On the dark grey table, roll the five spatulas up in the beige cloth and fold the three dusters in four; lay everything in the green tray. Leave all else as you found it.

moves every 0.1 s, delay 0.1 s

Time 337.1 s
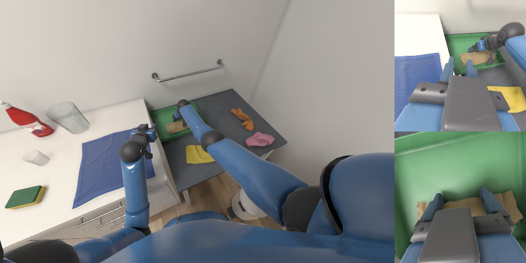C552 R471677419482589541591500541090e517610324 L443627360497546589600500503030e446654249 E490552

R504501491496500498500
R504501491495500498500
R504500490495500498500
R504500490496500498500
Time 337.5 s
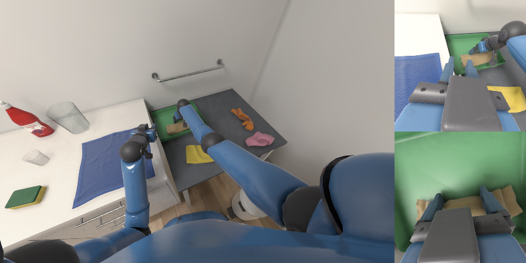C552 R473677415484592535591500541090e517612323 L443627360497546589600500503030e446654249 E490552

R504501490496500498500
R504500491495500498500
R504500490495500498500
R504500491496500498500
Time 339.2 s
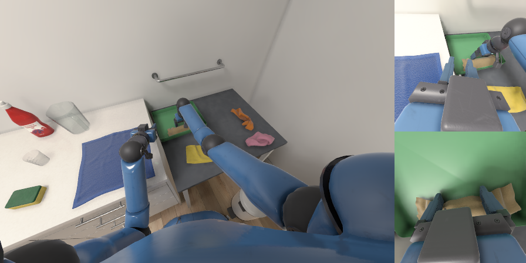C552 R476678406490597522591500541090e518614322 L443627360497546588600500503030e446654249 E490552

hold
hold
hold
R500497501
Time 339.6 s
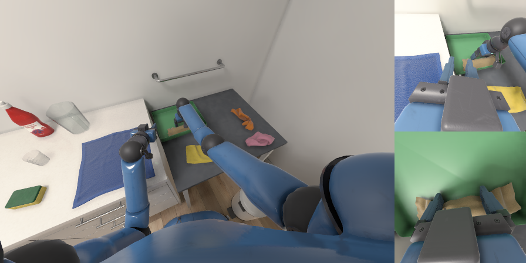C552 R476678406491597521592500540090e518614322 L443627360497546588600500503030e446654249 E490552

R499495503500499500500
R498495504
R498495505501500500500
R499496503
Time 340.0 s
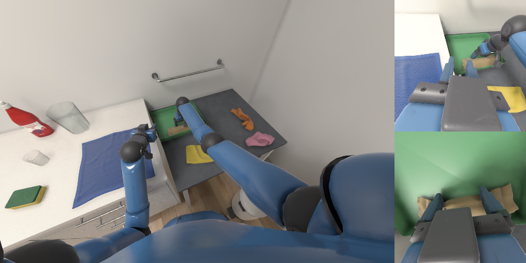C552 R476676407491597521591500541090e517612323 L443627360497546588600500503030e446654249 E490552

hold
hold
hold
R500498500 L500498500
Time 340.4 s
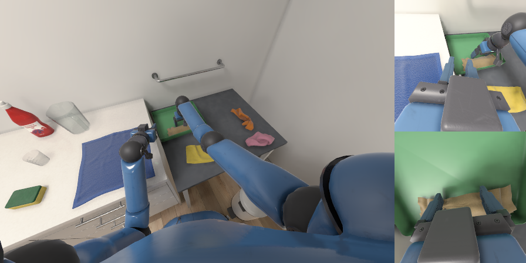C552 R476676408491597522591499541090e517611324 L443627360497546589600500503030e446654249 E490552

R500493500e501494500 L500492500e500493500
R500486500e501485500 L500485500e500484499
R500478499e501480500 L500478499e500479500
R501474499e501480499 L500474499e500478503
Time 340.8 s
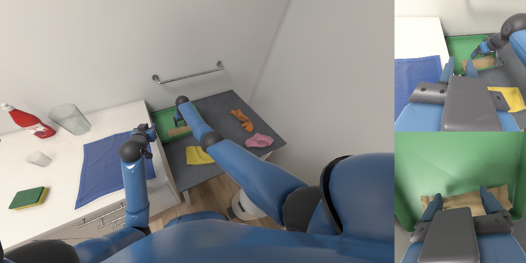C552 R476675408491597522591500541090e517612324 L443627360497546588600500503030e446655249 E490552

R500475499e501480500 L500475500e500478503
R500478500e500480500 L500478500e500479501
R500480500e500480500 L500480500e500480500
R500480500e500480500 L500480500e500480500
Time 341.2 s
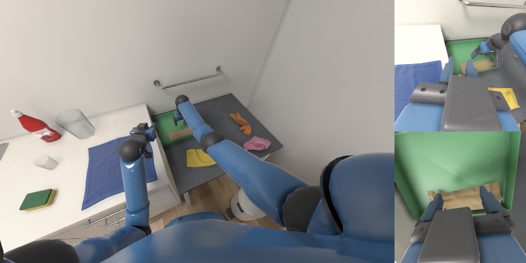C552 R476674408491597522591499541090e517613324 L443625360497546589600500503030e446654250 E490552

R500480500e500480500 L500480500e500480500
R500480500e500480500 L500480499e500480499
R500480500e501480500 L500481499e500480499
R500484500e500480500 L500484500e500481496
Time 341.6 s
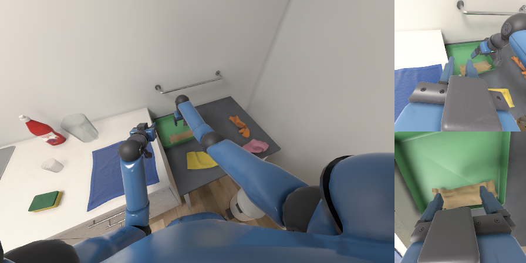C552 R476674408491597522591499541090e517612324 L443625360497546588600500503030e446655250 E490552

R500491500e500484500 L500491500e500485495
hold
hold
hold
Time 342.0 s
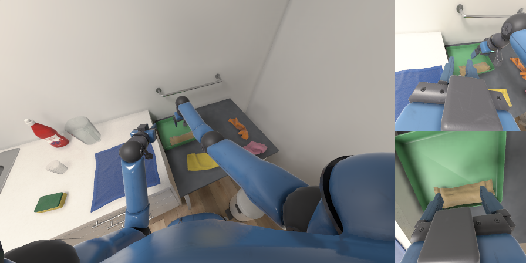C552 R476676408491597522591499541090e517611324 L443627360497546588600500503030e446654249 E490552

R500499500
hold
R503499496500500500462
R507500489499501500500
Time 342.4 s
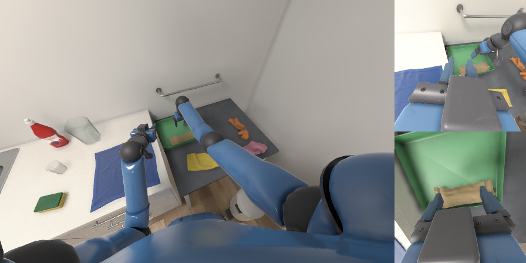C552 R476676407491597522591499541090e517611324 L443627360497546588600500503030e446654249 E490552

R512501481498502500500
R517500473498503500500
R520500468498504499500
R521501466498504499500
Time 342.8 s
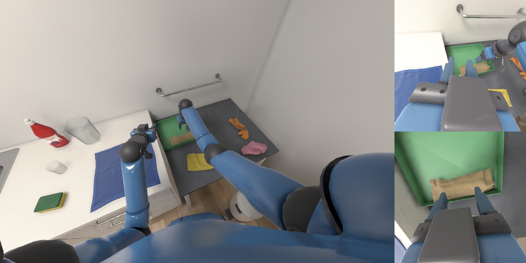C552 R482676398492598520593500537060e521623316 L443627360497546588600500503030e446654249 E490552

R520501466497504499500
R520501467497504499500
R520502468497504499500
R522504468496504499500
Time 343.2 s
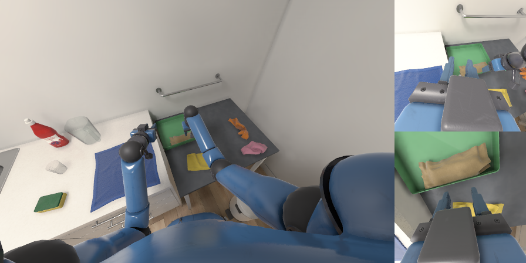C552 R491676383494598517595500532052e527635305 L443627360497546589600500503030e446654249 E490552

R523505468495504499500
R523505469495505498500
R522506469495505498500
R522506469495504499500
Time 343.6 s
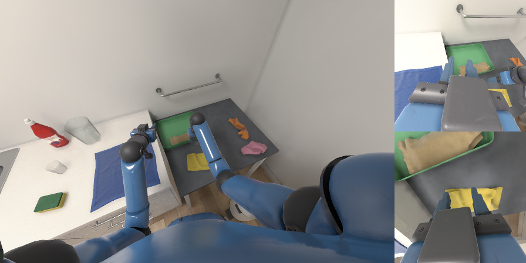C552 R501678369497599511597500525052e533643295 L443627360497546589600500503030e445654249 E490552

R523506469496504499500
R523505469496505499500
R520511472495504499500
R515522479495503499500
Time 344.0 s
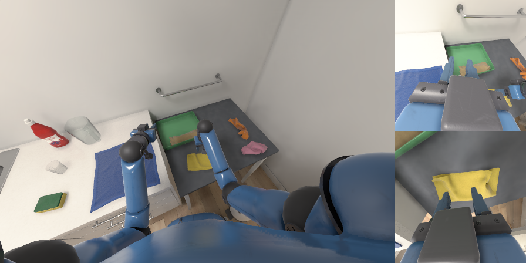C552 R511681356498600505598501518052e539649284 L443627360497546589600500503030e446654249 E490552

R511526486496502499500
R508522491
R504514495499500499500
hold
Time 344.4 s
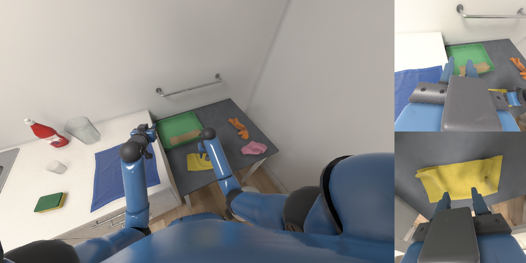C552 R515691350500600500599500516052e543651277 L443627360497546588600500503030e446654249 E490552

hold
R500500500
R500500500
R500502500
R500505500
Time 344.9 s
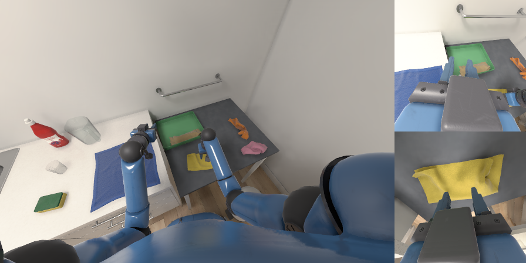C552 R515692350500600500599500516052e543651277 L443627360497546589600500503030e446654249 E490552

R500509499
R500513499
R500515499
R500516499
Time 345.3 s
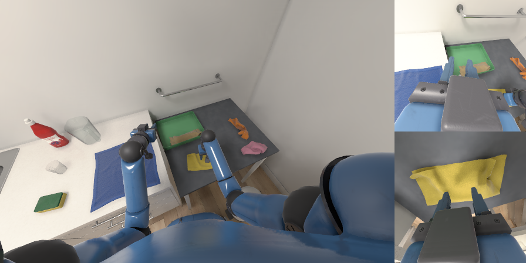C552 R515696350500600500599500516052e543651276 L443627360497546588600500503030e446654249 E490552

R500516499
R500516499500501500500
R500514499
R499510500
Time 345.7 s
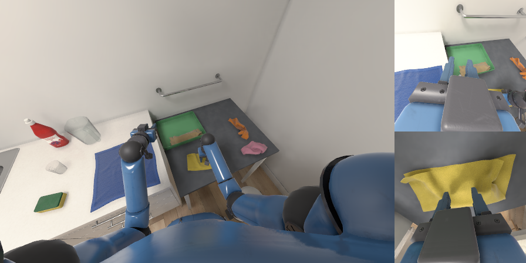C552 R515703349500600500599500515052e544652275 L443627360497546588600500503030e446654249 E490552

R500506500
R500502500
hold
hold
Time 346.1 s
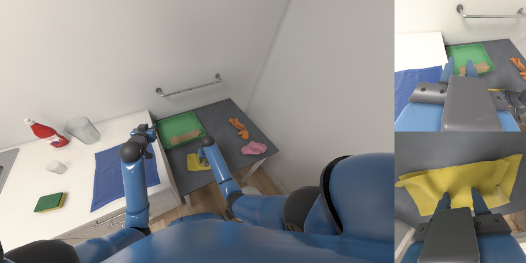C552 R515706349500600500599500515052e544652275 L443627360497546589600500503030e446654249 E490552

hold
R500501500
hold
R500502500
R500502500
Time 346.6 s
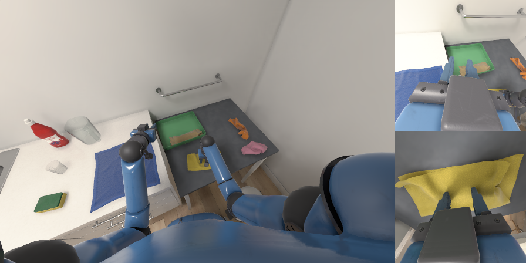C552 R515707349500600500599500515052e544652275 L443627360497546588600500503030e446654249 E490552

hold
R500502500
hold
hold
R500502500500500500497
R500503500500500500509
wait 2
R500503500500500500497
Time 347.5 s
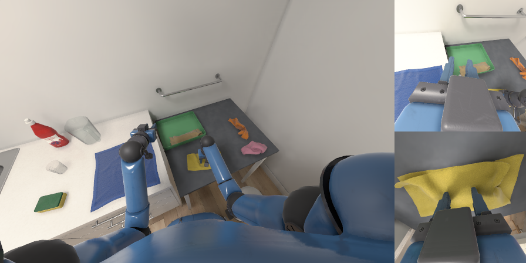C552 R515707349500600500599500515051e544652275 L443627360497546589600500503030e446654249 E490552

R500502500500500500496
R500503500500500500509
hold
hold
R501503499500500500497
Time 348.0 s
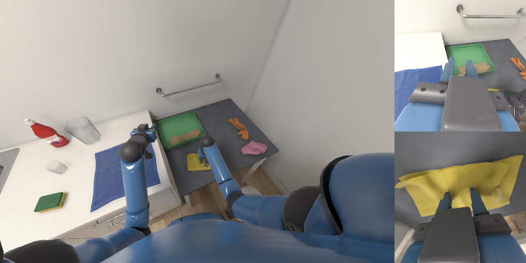C552 R515707350500600500599500515047e544652275 L443627360497546589600500503030e446654249 E490552

R501503499499500500497
hold
R500503500500500500500
R500503500500500500497
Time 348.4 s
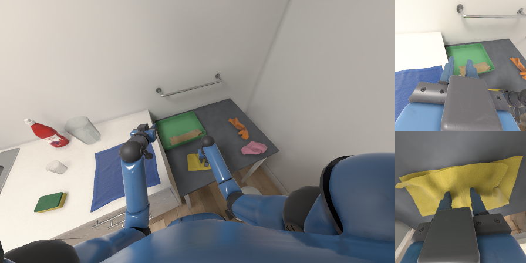C552 R515707349500600500599500515044e544652275 L443627360497546589600500503030e446654249 E490552

R501503499500500500497
hold
R500503500500500500497
hold
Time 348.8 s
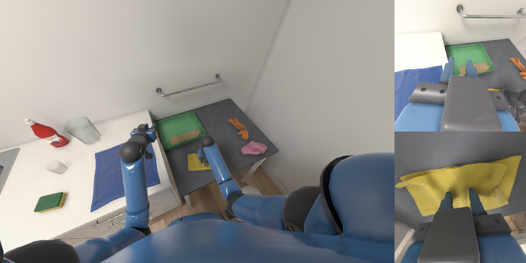C552 R515707349500600500599500515041e544652275 L443627360497546589600500503030e446654249 E490552

hold
hold
hold
R501503499499500500497
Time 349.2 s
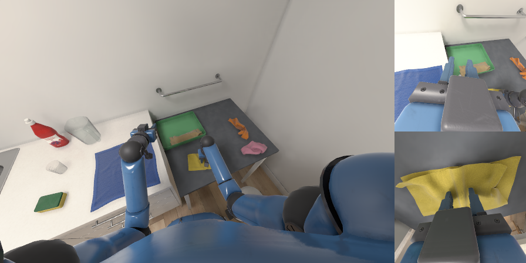C552 R515707350500600500599500515039e544652275 L443627360497546589600500503030e446654249 E490552

hold
R500503499500500500497
hold
R500503499500500500497
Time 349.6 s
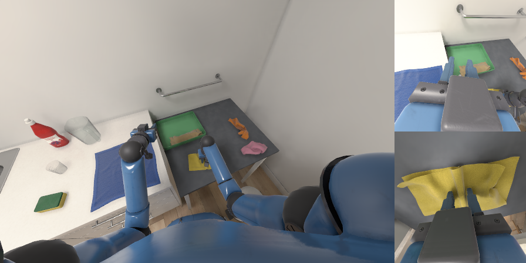C552 R515707349500600500599500515033e544652275 L443627360497546589600500503030e446654249 E490552

hold
R500503499499500500497
R501504499
R501504500500500500497
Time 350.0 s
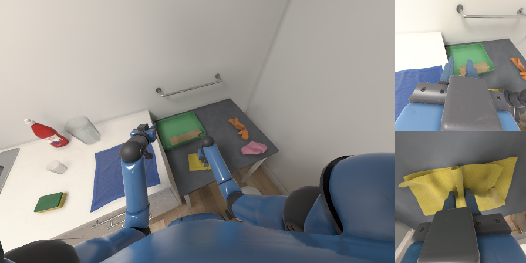C552 R515707349500600500599500515027e544652275 L443627360497546589600500503030e446654249 E490552

hold
R500503499500500500497
hold
R500504500499500500497
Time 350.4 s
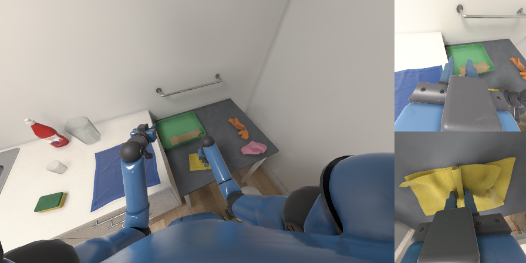C552 R515707350500600501599500515022e544652275 L443627360497546589600500503030e446654249 E490552

hold
R501503499500500500497
hold
R501503500500500500497
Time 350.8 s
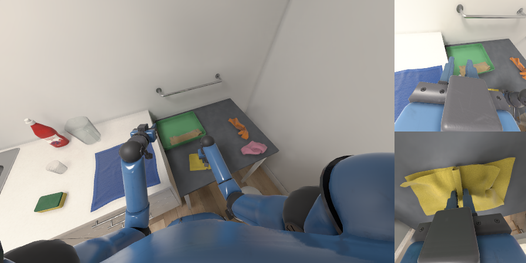C552 R515707350500600500599500515016e544652275 L443627360497546589600500503030e446654249 E490552

R500504499
R501504499499500500497
hold
hold
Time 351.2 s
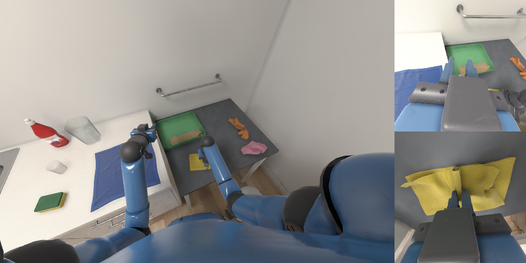C552 R515707350500600500599500515012e544652275 L443627360497546589600500503030e446654249 E490552

hold
R501504499500500500500
hold
hold
hold
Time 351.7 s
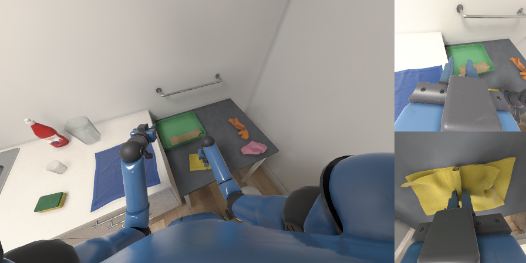C552 R515707350499600500599501515012e544652275 L443627360497546589600500503030e446654249 E490552

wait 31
R501503500500500500497
R501503500500500500497
R501503499500500500497
R501503499499500499497
R501503499499500499497
R501503500500500500500
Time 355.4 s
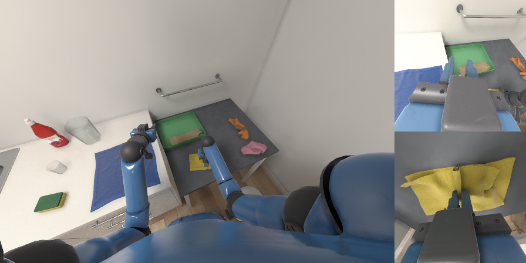C552 R515707349500600500599500515010e544652275 L443627360497546589600500503030e446654249 E490552

hold
hold
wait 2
R500498500
R500492501
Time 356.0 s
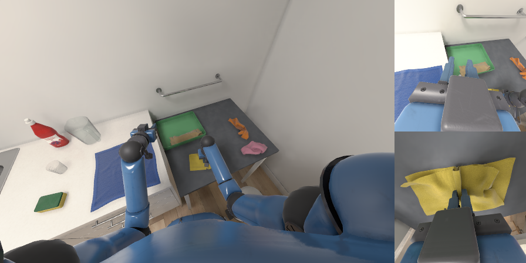C552 R515707350499600500599501515010e544652275 L443627360497546589600500503030e446654249 E490552

R499484504501499500500
R499478505502498500500
R498477507503496501500
R497477509505494501500
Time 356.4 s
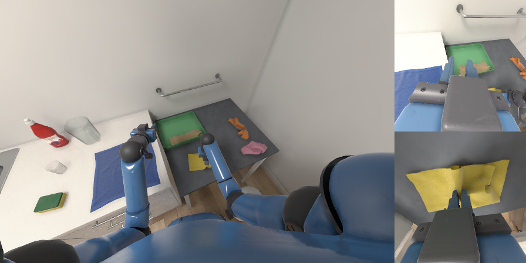C552 R515701351500600502599500517010e544652276 L443627360497546588600500503030e446654249 E490552

R496477509506494502500
R496478509506494502500
R497479510506492501500
R497481510506490500500
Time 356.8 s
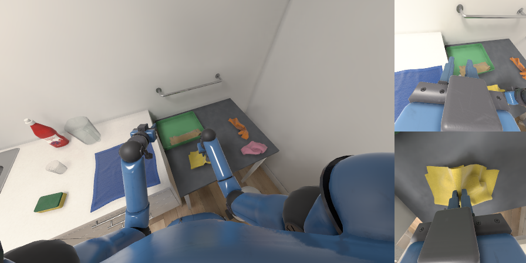C552 R513691355496599510597501526010e543651277 L443627360497546589600500503030e446654249 E490552

R497484510506488499500
R497485510506485499500
R497486510507484499497
R497487510507484498500
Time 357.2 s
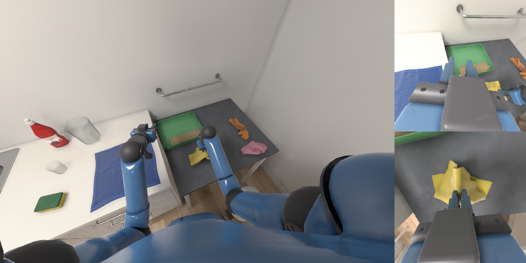C552 R512683359494598518590497544010e543651278 L443627360497546589600500503030e446654249 E490552

R497487510507484498500
R497486510507484498500
R497486510507484498500
R496487510507484498500
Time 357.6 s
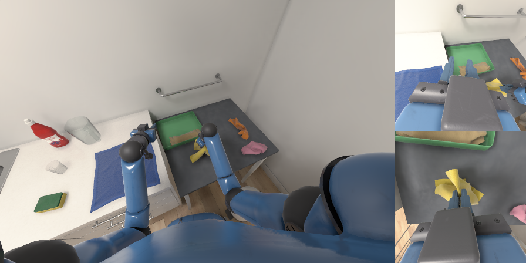C552 R510677364492596527576489564009e542651279 L443627360497546589600500503030e446654249 E490552

R496487509507484498500
R497487509507484498500
R498490509506485497500
R498494508506485495500
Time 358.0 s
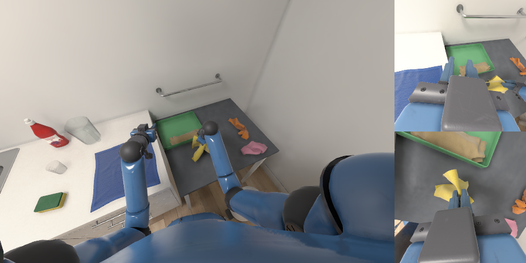C552 R509671368487593534558479579009e542650280 L443627360497546589600500503030e446654249 E490552

R497496507507485494500
R497496507507485494500
R498496507507485494500
R498496507507485495500
